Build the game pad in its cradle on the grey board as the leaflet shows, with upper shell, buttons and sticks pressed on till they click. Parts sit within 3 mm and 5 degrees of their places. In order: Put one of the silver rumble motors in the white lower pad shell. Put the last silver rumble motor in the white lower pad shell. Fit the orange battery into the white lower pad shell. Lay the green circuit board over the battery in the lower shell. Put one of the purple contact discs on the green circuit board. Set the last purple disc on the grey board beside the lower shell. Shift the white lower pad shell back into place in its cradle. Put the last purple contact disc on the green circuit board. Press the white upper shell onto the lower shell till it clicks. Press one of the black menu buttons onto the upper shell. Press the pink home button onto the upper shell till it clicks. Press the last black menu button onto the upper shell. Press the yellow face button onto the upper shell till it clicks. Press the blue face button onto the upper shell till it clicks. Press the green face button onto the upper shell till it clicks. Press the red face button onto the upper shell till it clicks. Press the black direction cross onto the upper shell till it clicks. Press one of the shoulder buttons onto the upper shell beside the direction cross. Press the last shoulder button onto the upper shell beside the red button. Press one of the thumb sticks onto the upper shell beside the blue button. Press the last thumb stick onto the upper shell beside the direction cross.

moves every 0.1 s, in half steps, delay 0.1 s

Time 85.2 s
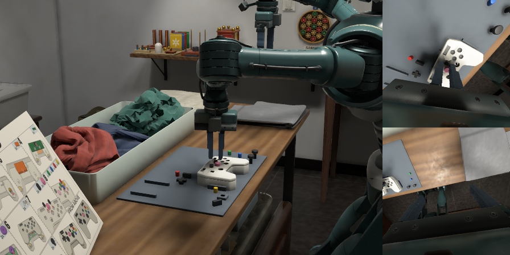C517 R560569676501600500537500593110e624532712 L515625587499600500599501487015e515548516

L495500406500524500500
L495508396500524500500e539500400
L497514398500524500500e545502406
L497516420500520500500
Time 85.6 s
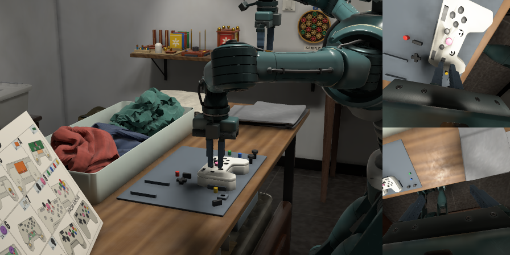C517 R560569676501600500537500593110e624532712 L514626567499600500596501472015e520548499

L498516448500514500500
L498510474
hold
hold
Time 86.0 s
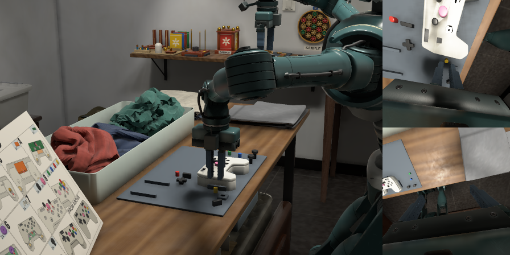C517 R560569676501600500537500593110e624532712 L514629557499600500593501464015e527550488

hold
hold
L500522500
L500542500
L500542500
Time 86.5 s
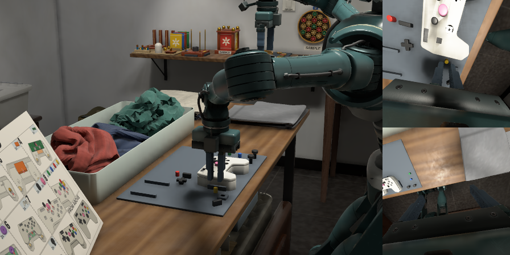C517 R560569676501600500537500593110e624532712 L514631557499600500593501464015e527550488

L500526500
L500512500
L500506500
hold
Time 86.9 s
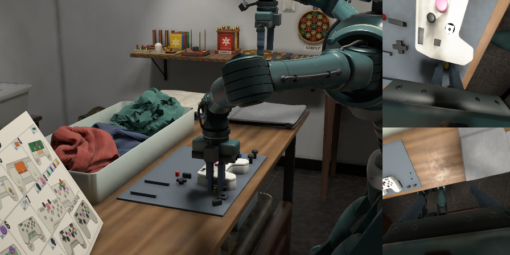C517 R560569676501600500537500593110e624532712 L514636557499600500593501464015e526553489

L500502500
L500500500500500500485
L500500500
hold
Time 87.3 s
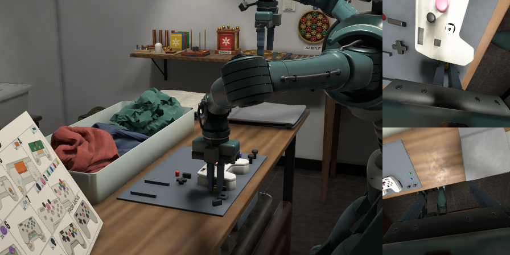C517 R560569676501600500537500593110e624532712 L514637558499600500593501464010e525553489

hold
L500498500
L500482500
L500464500
L500454500
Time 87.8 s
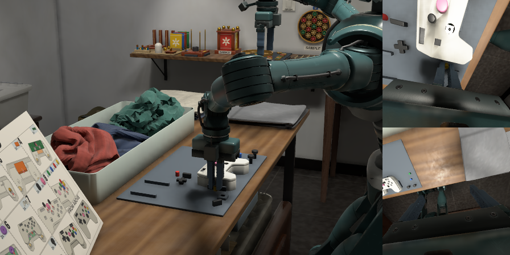C517 R560569676501600500537500593110e624532712 L514634557499600500593501464009e526552489

L500454504e504476496
L504464520
L508474540
L515484568
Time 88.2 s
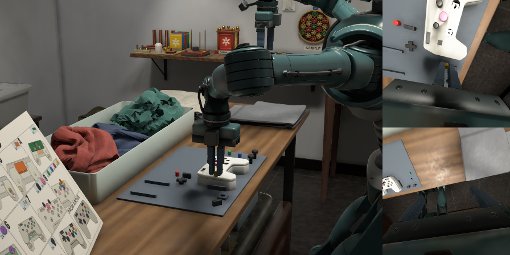C517 R560569676501600500537499593110e624532712 L514626560499600500593501464009e526548489

L519488588
L521492596
L521494598500500500500e465490598
L521500596
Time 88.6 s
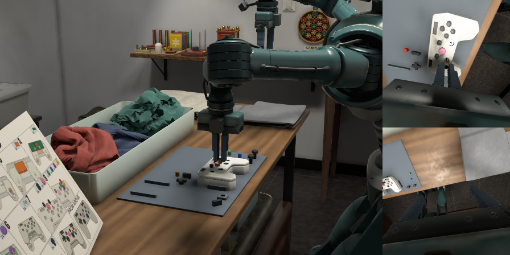C517 R560569676501600500537499593110e624532712 L518623578499600500593501464009e518547504

L519504594
L515508574
L510508550
L506506524
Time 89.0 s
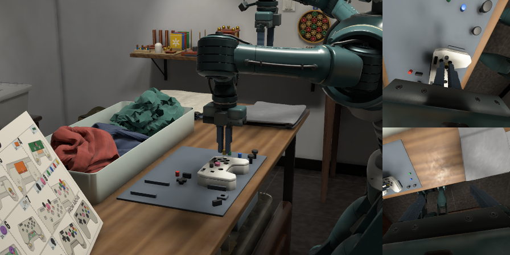C517 R560569676501600500537499593110e624532712 L522624595499600499593501464009e514547523

hold
hold
hold
L500510500
L500520500
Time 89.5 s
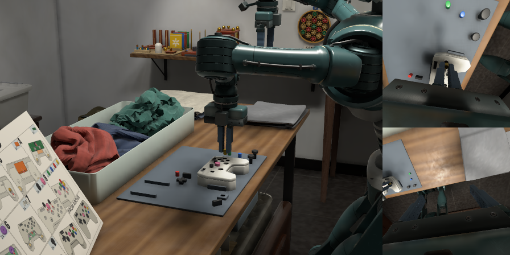C517 R560569676501600500537500593110e624532712 L522625597499600500593501464009e513548526

L500524498
L498522500
L500528500
L500536500
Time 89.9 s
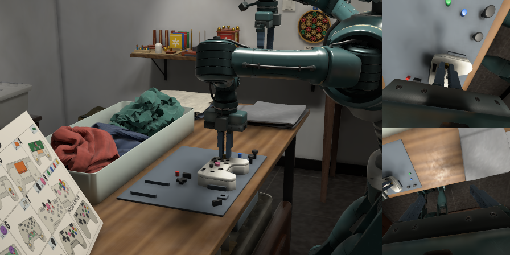C517 R560569676501600500537500593110e624532712 L522629597499600500593501464009e513550527

L500538498
L500532498
L500514498e500502504
L500496498e500490498
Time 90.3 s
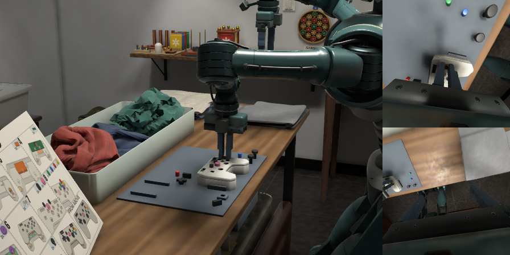C517 R561569676500600500537500593110e624532712 L522630597498600500593502464009e513551527

L500492498
hold
hold
hold
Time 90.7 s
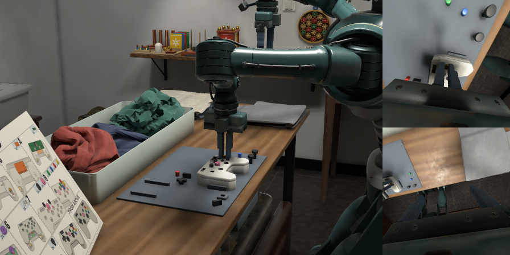C517 R560569676501600500537500593110e624532712 L522629597499600500593501464009e513550527

L500500500
L500504500500500500510
L500504500500500500506
hold
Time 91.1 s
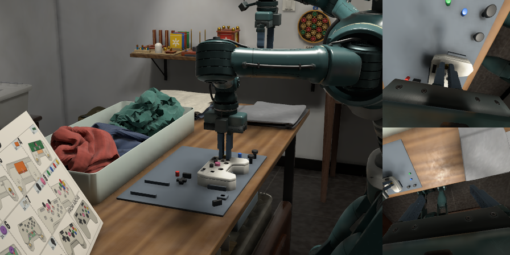C517 R560569676501600500537500593110e624532712 L522630597499600500593501464014e513550527

hold
L500498500
L500488500
L502476504
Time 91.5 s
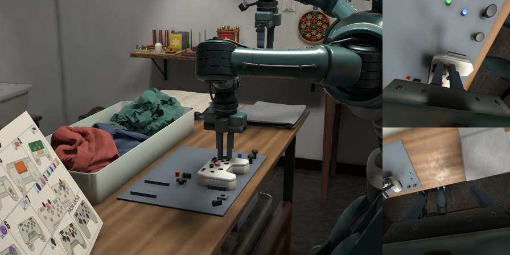C517 R560569676501600500537500593110e624532712 L522629597499600500593501464015e513550527

L508476518500494500500
L518486536500490500504
L531496558500484500500
L539502576500478500500e503504582
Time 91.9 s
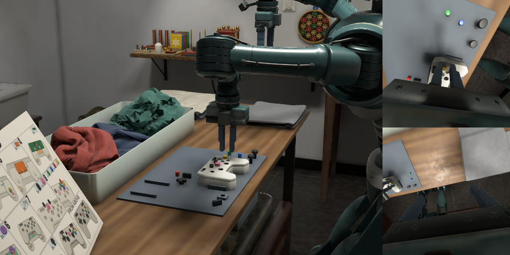C517 R560569676501600500537499593110e624532712 L524625602499600500595501468019e513548530

L543512584500474500500e509508594
L541522582500476500500e515516594
L533528564500482500500
L520524544500488500500
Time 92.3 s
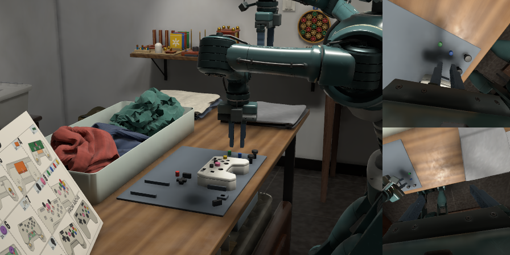C517 R560569676501600500537499593110e624532712 L533628619499600500599501485019e515550548

L510516522
hold
L500500500
hold
L500502500
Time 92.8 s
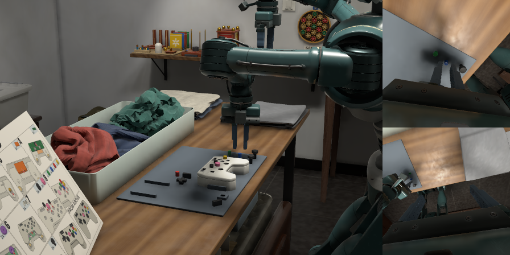C517 R560569676501600500537499593110e624532711 L535631623499600500599501489019e516553555

L500512500500498500500
L500522498
L500524498
L500520500
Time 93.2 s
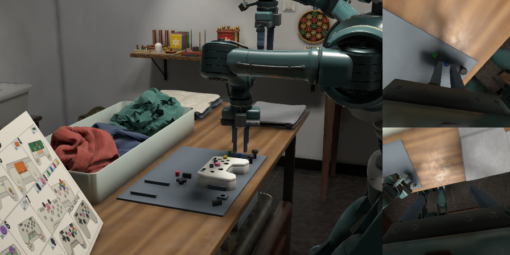C517 R560569676501600500537500593110e624532711 L535634623499600500599501490019e516554555

L500512502
L500508500500500500481
hold
hold
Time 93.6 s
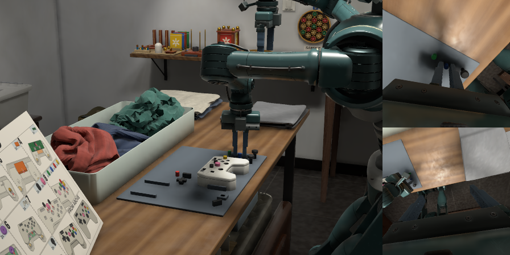C517 R560569676501600500537500593110e624532711 L535637623499600500599501490011e517556555

hold
L500498500
L500486500
L498474498
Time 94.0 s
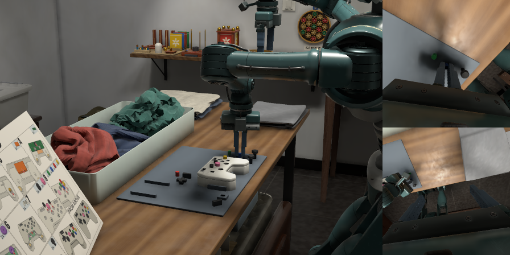C517 R560569676501600500537500593110e624532711 L535636623499600500599501490008e517556555

L492464480500490500500
L484462458500478500500
L475464432500466500500e485466426
L467468414500456500500
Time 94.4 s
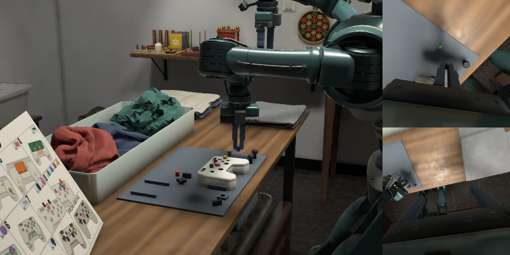C517 R560569676501600500537500593110e624532712 L533629617499600500600501500008e515553550

L463472404500452500500
L465478408500452498500
L473492426498462498500
L482502452498474500500
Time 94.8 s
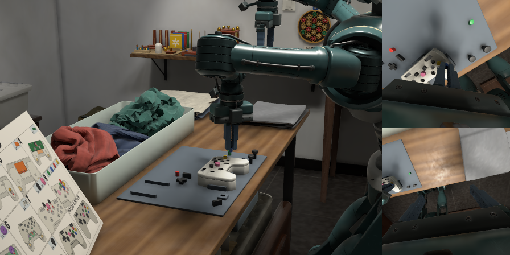C517 R560569676501600500537500593110e624533711 L525624598499600501594500533008e513548529

L490506476
hold
L500502498500500500500
hold
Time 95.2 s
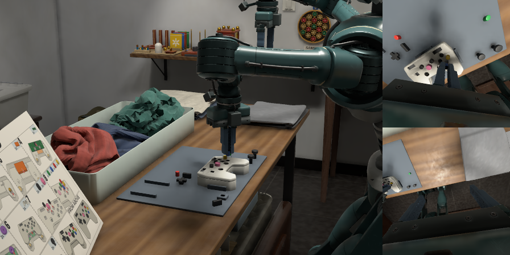C517 R560569676501600500537500593110e624533711 L524624593499600500592501540008e514548523

Re502490502 L500502500
L500510502
L500522502
L500526500
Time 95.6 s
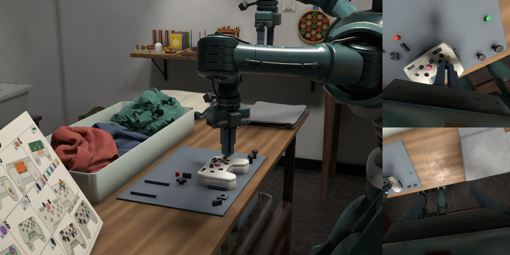C517 R560569676501600500537500593110e624531712 L524626593499600500591501540008e514547523

L500522500
L500528500
L500540500
L500536500
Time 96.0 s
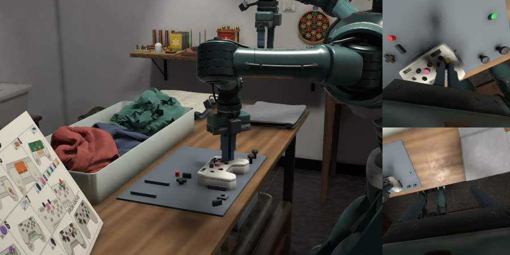C517 R560569676501600500537500593110e624531712 L524630593499600500591501540008e513550524

L500532500
L500514498
L500496498
L500492500
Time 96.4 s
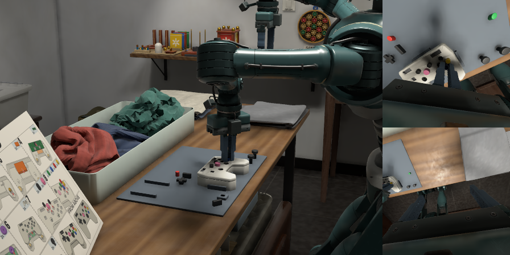C517 R560569676501600500537500593110e624531712 L524630594499600500591501540009e513550524

L500492500
hold
hold
hold
L500502500
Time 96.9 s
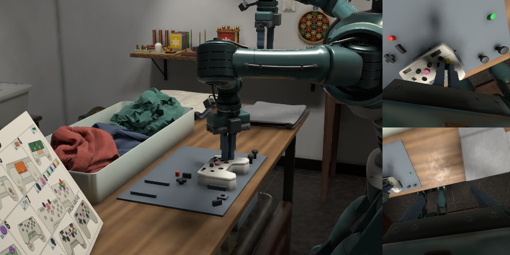C517 R560569676501600500537500593110e624531712 L524629594499600500591501540009e513550523

L500504500500500500510
L500504500500500500506
L500500500
L500488500
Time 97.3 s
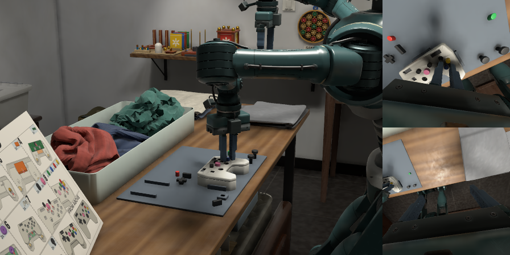C517 R560569676501600500537500593110e624531712 L524630594499600500591501540015e513550523

L500476504498498500500
L502474522498490500500e498482520
L504482548500480500504e498486550
L509494580500466500500
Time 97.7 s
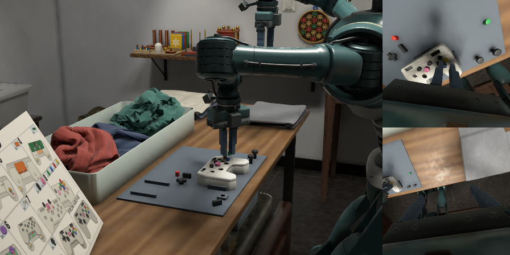C517 R560569676501600500537499593110e624531712 L524625596499600500589501545015e513548525

L511506604500456500500
L511514616500450500500
L511524612500452500500
L509528588500462500500
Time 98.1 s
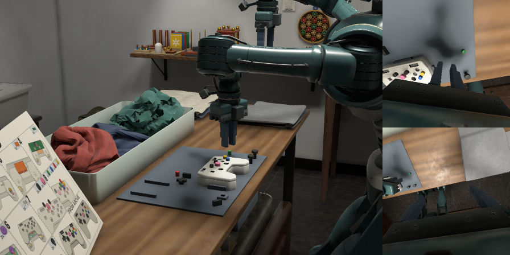C517 R560569676501600500537499593110e624532712 L526627618499600499571501570019e514550544

L507526560502474500500e517514560
L502516528502486500500e510506530
L500506510
hold
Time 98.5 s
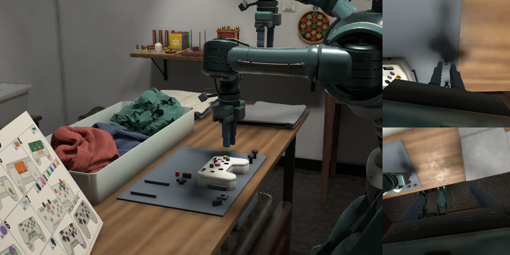C517 R560569676501600500537500593110e624531712 L527631628500600499559501581019e518554558

hold
L500512500
L500522500
L500526498
L498520500
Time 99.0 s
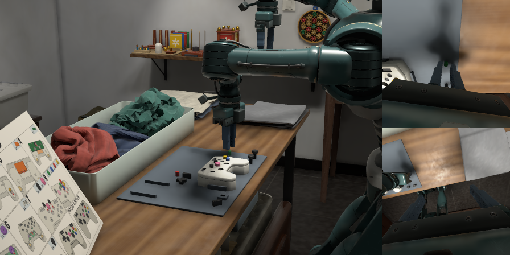C517 R560569676501600500537500593110e624531712 L527633628500600500559500581019e518556558

L498514500
L500508500500500500481
hold
hold
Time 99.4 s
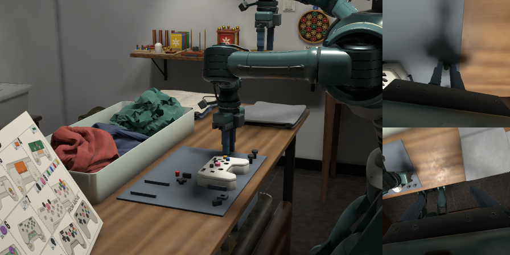C517 R560569676501600500537500593110e624531712 L527637628500600500559500581016e518557558

hold
L500498500
L500488500
L500476496500498500500
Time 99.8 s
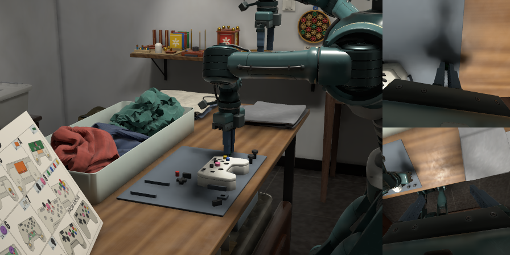C517 R560569676501600500537500593110e624531712 L527637628500600500559500581009e518557558

L496468482500486502500
L492466462500470500500
L485464436500448500500
L483464418500434500500e483464420
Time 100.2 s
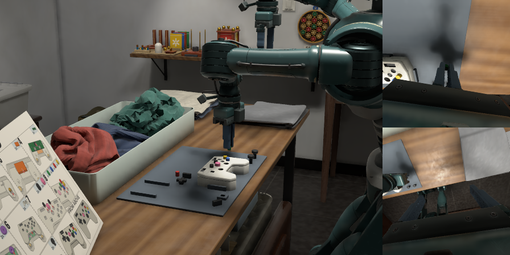C517 R560569676501600500537500593110e624531712 L526631625499600500550501586008e516554554

L481468410500426500500
L481474408498426498500
L481484408498426498500
L481494414498428500500
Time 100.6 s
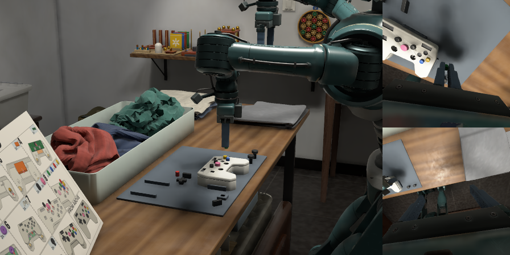C517 R560569676501600500537500593110e624532712 L523624607499600500502500600008e513548536

L485504432500444500500
L492508454500462500500
L496508476500480500500
hold
